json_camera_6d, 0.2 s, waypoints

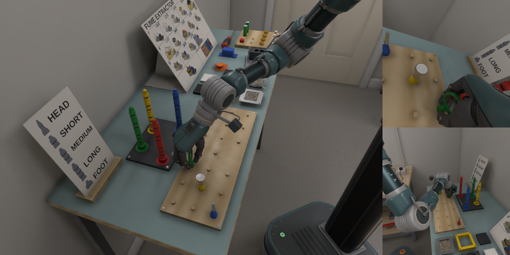R 0 99 813, 6 71 70, -86 39 -32, 14, tips 15 32 125, 24 60 127, 6 61 126, -10 41 66, -21 39 60. Base. Camera 1487, -7 -72 -69
{"arm": {"position": [0.000, 0.099, 0.813], "rotation": [0.506, 0.582, -0.636, -0.860, 0.393, -0.325], "gripper": 0.014, "thumb": [0.015, 0.032, 0.125], "index": [0.024, 0.060, 0.127], "middle": [0.006, 0.061, 0.126], "ring": [-0.010, 0.041, 0.066], "little": [-0.021, 0.039, 0.060]}, "base": [0.000, 0.000, 0.000]}

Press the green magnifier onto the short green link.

{"arm": {"position": [0.001, 0.099, 0.814], "rotation": [0.506, 0.582, -0.636, -0.860, 0.394, -0.324], "gripper": 0.000, "thumb": [0.015, 0.038, 0.125], "index": [0.024, 0.059, 0.126], "middle": [0.006, 0.055, 0.126], "ring": [-0.010, 0.041, 0.065], "little": [-0.021, 0.039, 0.060]}, "base": [0.000, 0.000, 0.000]}
